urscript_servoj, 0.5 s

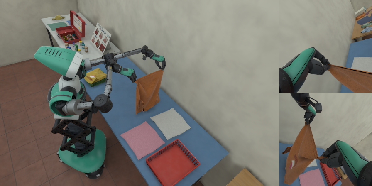R joints 114 19 -81 105 50 -100 84, 505 24 480, 41 -6 -91, 90 -11 42, 0, tips 14 39 125, 22 50 126, 4 49 126, -12 47 121, -27 49 110. L joints 97 21 -54 43 69 -56 -7, 761 171 481, 39 -15 -91, -84 34 -41, 0, tips 17 -39 125, 22 -51 126, 8 -49 125, -13 -47 122, -27 -49 109. Torso joints 306. Base. Camera 402 -1047 1395, 11 71 -70, 99 -8 7
servoj([1.9875, 0.3291, -1.4198, 1.8279, 0.8685, -1.7527, 1.4739]) # right
rq_move(255) # right
set_thumb([0.014, 0.039, 0.125]) # right
set_index([0.022, 0.050, 0.126]) # right
set_middle([0.004, 0.049, 0.126]) # right
set_ring([-0.012, 0.047, 0.121]) # right
set_little([-0.027, 0.049, 0.110]) # right
servoj([1.6903, 0.3731, -0.9345, 0.7480, 1.2018, -0.9701, -0.1185]) # left
rq_move(255) # left
set_thumb([0.017, -0.039, 0.125]) # left
set_index([0.022, -0.051, 0.126]) # left
set_middle([0.008, -0.049, 0.125]) # left
set_ring([-0.013, -0.047, 0.122]) # left
set_little([-0.027, -0.049, 0.109]) # left
set_torso([0.306])
set_base([0.000, 0.000, 0.0000])

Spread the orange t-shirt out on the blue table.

servoj([1.9415, 0.2731, -1.4754, 1.8461, 0.8337, -1.7287, 1.5530]) # right
set_thumb([0.021, 0.080, 0.102]) # right
set_index([0.018, 0.026, 0.113]) # right
set_middle([0.005, 0.035, 0.118]) # right
set_ring([-0.012, 0.047, 0.122]) # right
set_little([-0.027, 0.050, 0.109]) # right
servoj([1.5820, 0.4811, -0.9161, 0.8800, 1.2165, -0.9529, -0.1245]) # left
set_thumb([0.021, -0.080, 0.102]) # left
set_index([0.018, -0.026, 0.113]) # left
set_middle([0.005, -0.038, 0.119]) # left
set_base([0.000, 0.000, -0.0002])
